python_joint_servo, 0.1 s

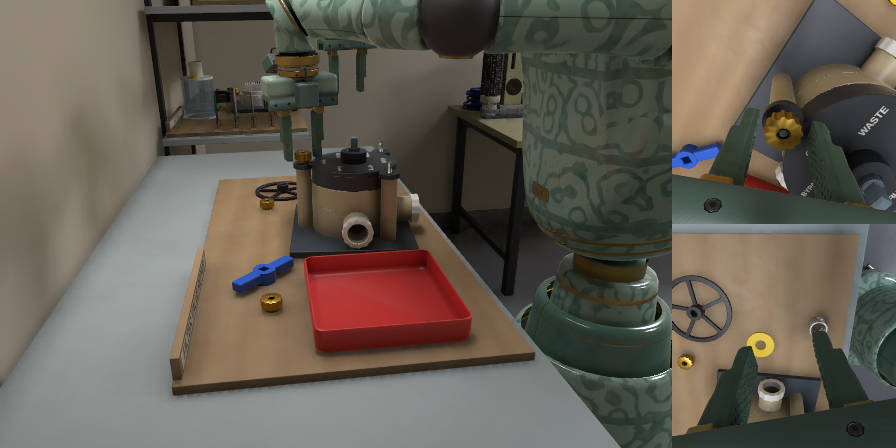R joints 125 56 -104 113 -112 110 97, 461 -262 220, -1 -1 -100, -97 -24 1, 44. L joints 103 4 -91 63 128 -110 20, 573 -4 154, -1 -1 -100, -97 -26 2, 38. Torso joints 252. Base. Camera 621 858 372, -11 -92 -37, -99 12 -2
right.servo_j([2.177, 0.971, -1.814, 1.977, -1.947, 1.921, 1.685])
right.gripper.move(0.044)
left.servo_j([1.806, 0.064, -1.585, 1.104, 2.242, -1.915, 0.346])
left.gripper.move(0.038)
torso.move(0.252)
base.move(0.000, 0.000, 0.000)

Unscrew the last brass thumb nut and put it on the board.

left.servo_j([1.754, 0.063, -1.492, 1.107, 2.194, -1.994, -0.081])
